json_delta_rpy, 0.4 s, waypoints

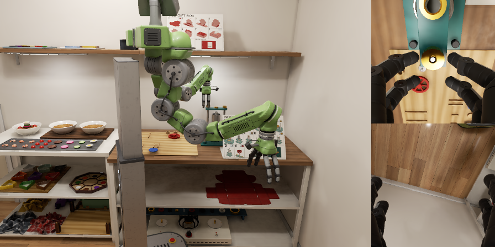R 379 -423 1014, 0 0 -100, 0 100 0, 126, tips 18 -74 147, 18 74 147, -18 74 147, -18 -74 147. L 506 494 1074, 2 1 -100, -34 -94 -2, 36, tips 19 26 146, 18 -26 147, -18 -26 147, -18 26 146. Base. Camera -233 -1230 1522, 31 90 -30, 95 -32 1

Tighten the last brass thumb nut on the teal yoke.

{"right": {"position": {"x": 0.0, "y": 0.1, "z": 0.1}}, "left": {"position": {"x": -0.1, "y": 0.2, "z": 0.0}, "grip": 0.20, "thumb": {"thumb_x": 0.0, "thumb_y": -7.0, "thumb_z": 1.0}, "index": {"index_x": 0.0, "index_y": 8.5, "index_z": 0.0}, "middle": {"middle_x": 0.0, "middle_y": 9.0, "middle_z": 0.0}, "ring": {"ring_x": 0.0, "ring_y": -7.5, "ring_z": 1.0}}, "base": {"forward": 0.0, "left": -0.1, "turn_left": 0.0}}
